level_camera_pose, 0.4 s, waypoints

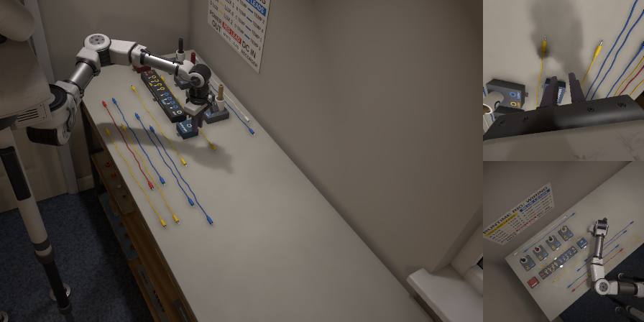R -53 1085 1298, 0 100 0, -53 0 -85, 21. Base. Camera 2047, 7 69 72, 99 -10 0
R487771574500600500447500415021 B500500500

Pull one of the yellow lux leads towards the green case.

R501777575500600500416500445022
